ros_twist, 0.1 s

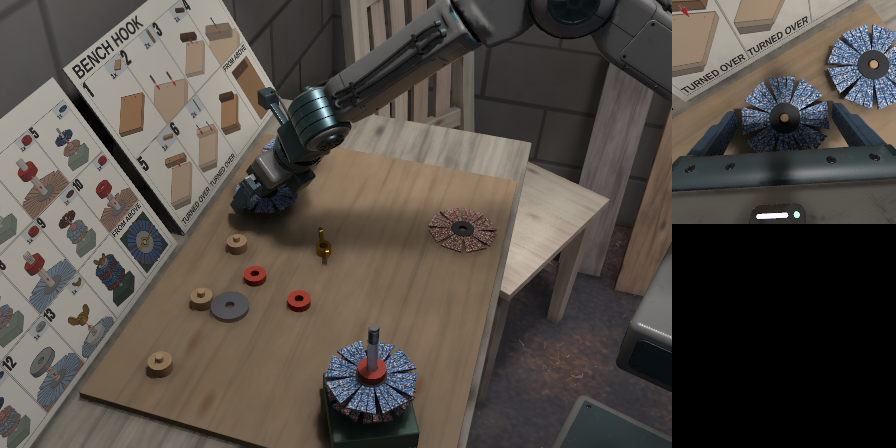R 741 237 41, 55 -10 -83, -17 -98 1, 110. Base. Camera 118 955 767, 43 -63 -65, -82 -57 1

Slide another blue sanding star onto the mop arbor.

twist: {linear: {x: 0.001, y: 0.001, z: 0.007}, angular: {x: 0.00, y: 0.00, z: 0.00}}
gripper: {position: 0.059}
cmd_vel: {linear: {x: 0.000, y: 0.000}, angular: {z: 0.00}}
